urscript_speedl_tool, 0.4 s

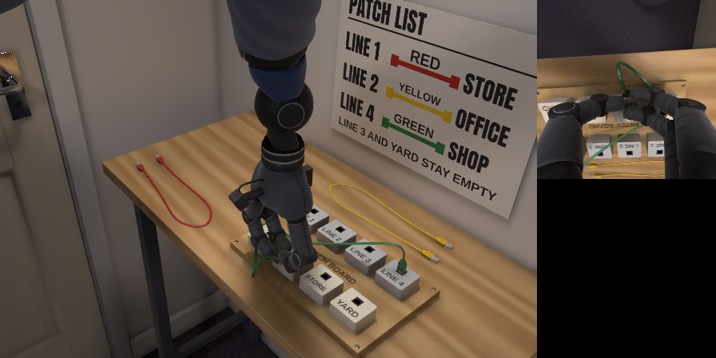R 23 555 612, 0 100 -1, -53 1 85, 1, tips 0 -14 159, 15 13 160, -15 7 158. Base. Camera 605, 0 55 83, 100 -1 0

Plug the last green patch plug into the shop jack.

speedl(in_tool([-0.010, 0.003, -0.006, 0.00, 0.00, 0.00]), a=5)
rq_move(255)
set_thumb([0.000, 0.000, 0.000])
set_index([0.000, 0.000, 0.000])
set_middle([0.000, 0.000, 0.000])
set_base([0.000, 0.000, 0.000])
